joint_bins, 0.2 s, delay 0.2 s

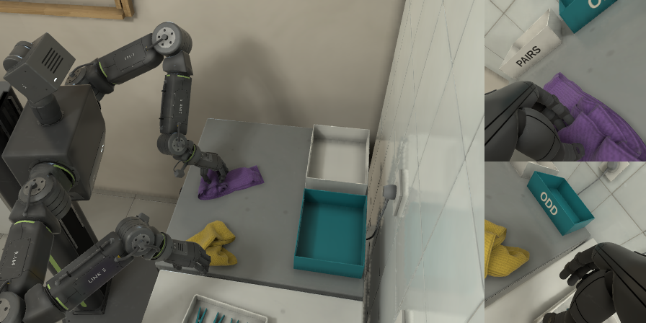R joints 98 92 -89 133 75 -66 36, 419 -322 132, 0 0 -100, 99 15 0, 44, tips 12 11 104, 18 67 105, 3 68 106, -10 68 102, -23 70 92. L joints 117 12 -131 124 55 -68 130, 450 34 24, 5 1 -100, -99 -14 -5, 23, tips 13 -20 105, 18 -56 106, 3 -56 105, -11 -55 102, -23 -57 92. Torso joints 659. Base. Camera 617 -898 1160, -5 66 -75, 100 1 -6

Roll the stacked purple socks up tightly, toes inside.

128 128 128 128 128 128 128 140 128 128 128 128 128 128 128 128 128 128 128 128 128 128 128 128 131 129 123 138 134 117 22 128 125 128 128 130 128 128 130 128 128 130 128 128 130 128 128 128 128 128
